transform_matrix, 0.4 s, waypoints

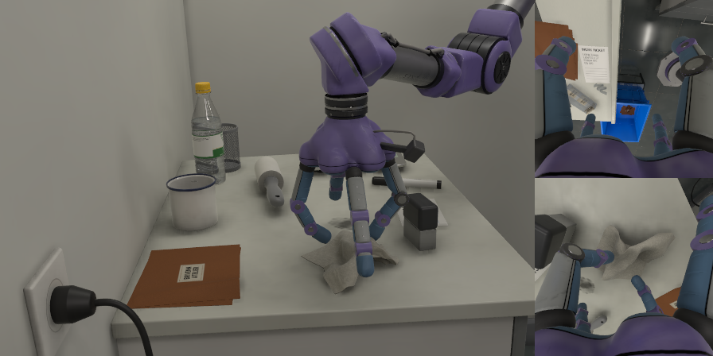R 707 -342 43, 0 0 -100, 66 -75 0, 52, tips 0 -37 176, 139 0 164, 0 35 175, -139 0 163. L 737 258 187, 0 0 -100, 0 -100 0, 195, tips 0 110 179, 110 0 179, 0 -110 179, -110 0 179. Camera 1394 99 408, -72 -62 -32, -64 77 -6
right matrix: 0.750 0.662 0.003 0.707 0.662 -0.750 0.004 -0.342 0.005 -0.001 -1.000 0.043; gripper: 0.052; thumb: 0.000 -0.037 0.176; index: 0.139 0.000 0.164; middle: 0.000 0.035 0.175; ring: -0.139 0.000 0.163
left matrix: 1.000 0.001 0.002 0.737 0.001 -1.000 -0.001 0.258 0.002 0.001 -1.000 0.187; gripper: 0.195; thumb: 0.000 0.110 0.179; index: 0.110 0.000 0.179; middle: 0.000 -0.110 0.179; ring: -0.110 0.000 0.179

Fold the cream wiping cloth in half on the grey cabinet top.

right matrix: 0.644 0.765 0.003 0.704 0.765 -0.644 0.003 -0.345 0.004 0.000 -1.000 0.036; gripper: 0.071; thumb: 0.000 -0.045 0.179; index: 0.146 0.000 0.158; middle: 0.000 0.045 0.179; ring: -0.146 0.000 0.158
left matrix: 1.000 0.001 0.001 0.737 0.001 -1.000 -0.001 0.258 0.001 0.001 -1.000 0.187
